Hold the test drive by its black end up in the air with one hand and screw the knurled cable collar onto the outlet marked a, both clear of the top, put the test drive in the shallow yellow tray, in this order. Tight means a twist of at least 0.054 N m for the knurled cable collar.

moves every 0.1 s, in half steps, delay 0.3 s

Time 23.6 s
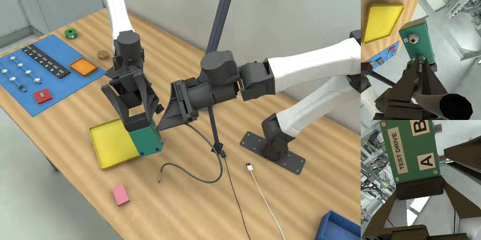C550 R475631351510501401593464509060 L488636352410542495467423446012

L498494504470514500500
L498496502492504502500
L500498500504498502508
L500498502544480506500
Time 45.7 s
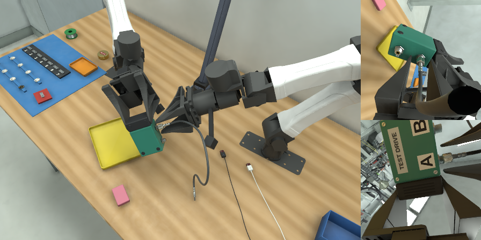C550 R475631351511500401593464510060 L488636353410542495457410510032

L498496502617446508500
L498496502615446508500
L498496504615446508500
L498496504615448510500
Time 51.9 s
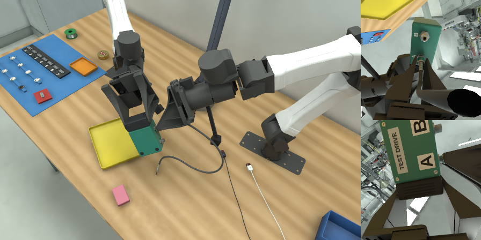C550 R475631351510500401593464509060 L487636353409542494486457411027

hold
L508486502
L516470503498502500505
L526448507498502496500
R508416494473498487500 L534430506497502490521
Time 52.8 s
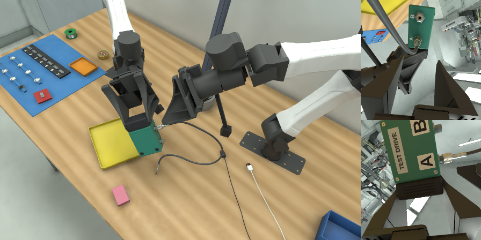C550 R475632351510502401593465509060 L494625353412547494482457412058

R488422503511498523500 L540452504503500474500
R488428501515498525500 L526470503503500482500
R488434497518496527500 L512484503
R486440493516496527500
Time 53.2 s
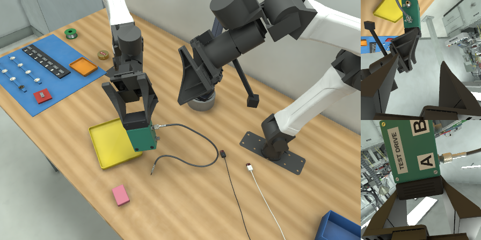C550 R472634355509528405599483504060 L505608354426567495472463411074

R489446491518492527500
R485454491522492529500
R489462489522490527500 L500498500
R485474491524488527500
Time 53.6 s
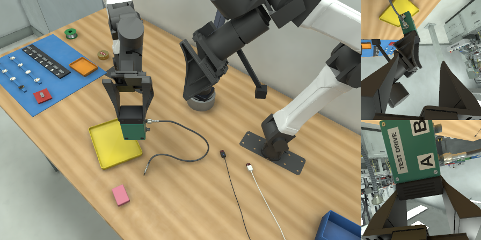C550 R468634359503556417599506508060 L507606355429570496471465411074

R486486493526486527500
R486496495528484529500
R484506495530482528500
R480514497534482530500
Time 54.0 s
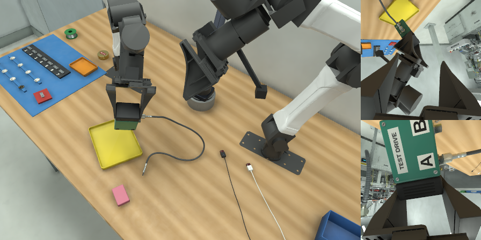C550 R465636362496577437595523522060 L507606355429570496471465411074

R480524501536480528500
R478528503536480528500
R480532509539478526500
R478534509541478526500
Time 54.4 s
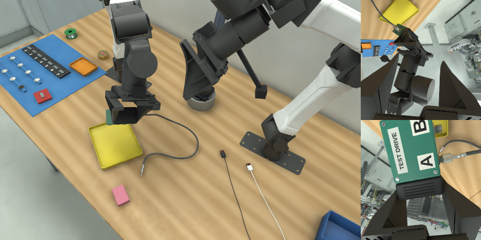C550 R463641364488590458587530540060 L507606355429570496471465411074

R477536513543476526500
R473536518547474525500
R471532522547474521500
R471526522545476522500
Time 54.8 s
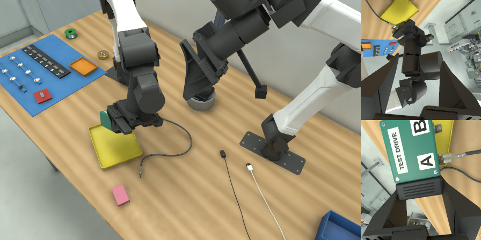C550 R460652367477597488573525563060 L507606355429570496471465411074

R477514519537480518500
R477504515527486515500
R481492513515490511500
hold
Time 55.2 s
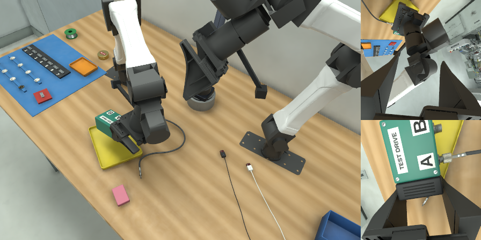C550 R457661371468594512561511579060 L507606355429570496471465411074

hold
R481494513512498507500
R479508515518500507500
R481524517524502507500
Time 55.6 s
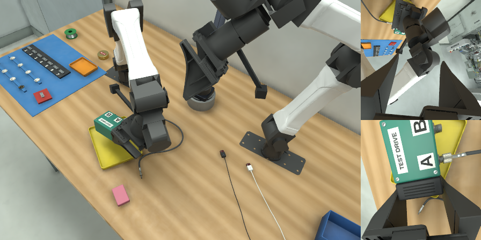C550 R457663371467593515559508580060 L507606355429570496471465411074

R481528517524504505500
R481524513520502505500
R481514511514500505500
R486506507
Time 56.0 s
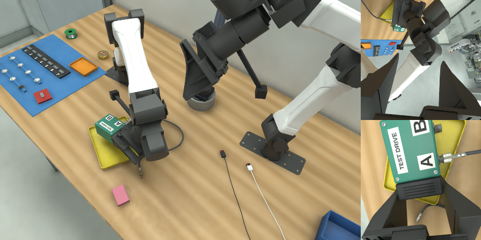C550 R456670372469592526562498579060 L507606355429570496471465411074

R492504504506498504500
R492504502504498502500
R498510498502498500500
R498512496
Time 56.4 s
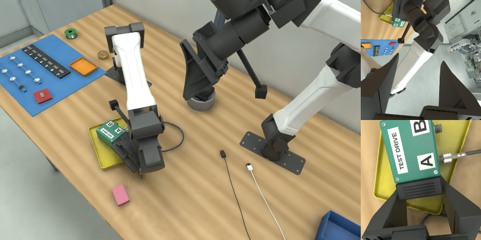C550 R455675371470591529563495578060 L507606355429570496471465411074

hold
hold
R498510496498500500515
hold
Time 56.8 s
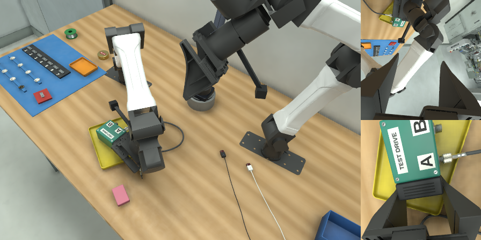C550 R456676371471591530562494578060 L507606355429570496471465411074

hold
R498510498500500500500
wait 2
R504494494496500500500
R507476488492500498500
R515444483482500497500
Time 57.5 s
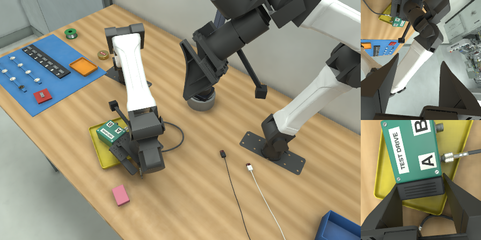C550 R455676371470591530562495578075 L507606355429570496471465411074

R523416485474498495500
R526404495466494496500
R520410505466492496500
R513434511474494497500
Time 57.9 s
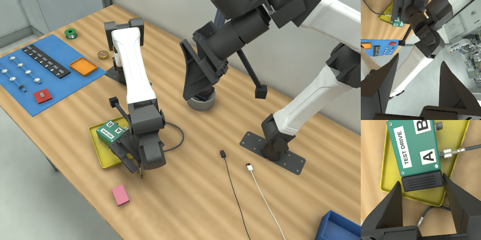C550 R458667369472594521562501579075 L507606355429570496471465411074

R507460512484496499500
R503480510
R500492506498500500500
hold
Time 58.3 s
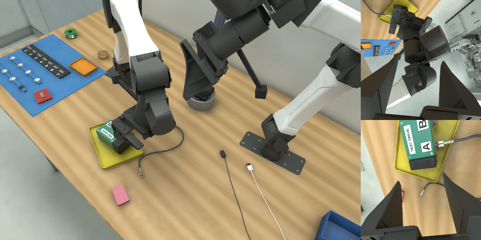C550 R461654370474596502559515580075 L507606355429570496471465411074

hold
hold
hold
hold
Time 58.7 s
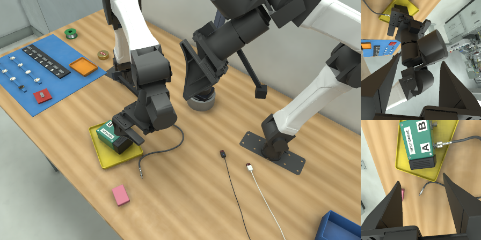C550 R461653370474596501558515580075 L507606355429570496471465411074

R500494500
hold
hold
hold
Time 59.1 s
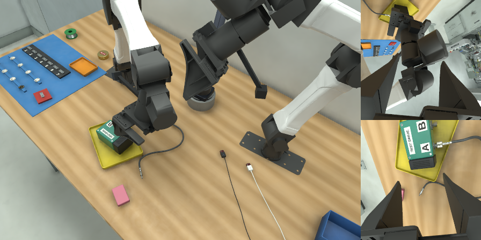C550 R461653371474596501558515580075 L507606355429570496471465411074

hold
hold
hold
hold
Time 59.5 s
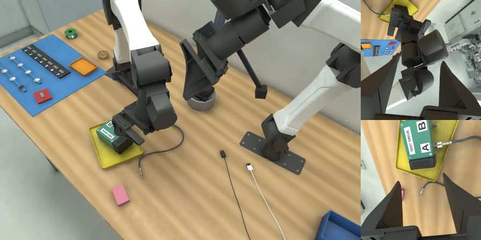C550 R461653371474596501558515580075 L507606355429570496471465411074

done
